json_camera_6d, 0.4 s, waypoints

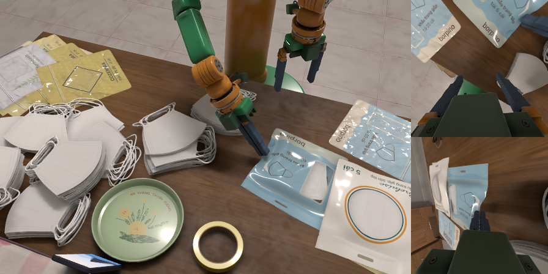R 132 30 899, 55 73 41, -67 10 73, 2. L 218 -135 947, 0 63 78, -94 27 -21, 80. Camera 755, 0 -63 -78
{"right": {"position": [0.132, 0.030, 0.899], "rotation": [-0.492, 0.678, -0.546, -0.672, 0.102, 0.733], "gripper": 0.002}, "left": {"position": [0.218, -0.135, 0.947], "rotation": [0.344, 0.732, -0.588, -0.939, 0.269, -0.215], "gripper": 0.080}}

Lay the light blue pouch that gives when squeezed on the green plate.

{"right": {"position": [0.098, 0.001, 0.888], "rotation": [-0.516, 0.668, -0.536, -0.690, 0.046, 0.723], "gripper": 0.004}, "left": {"position": [0.218, -0.135, 0.947], "rotation": [0.345, 0.731, -0.589, -0.939, 0.269, -0.216], "gripper": 0.080}}
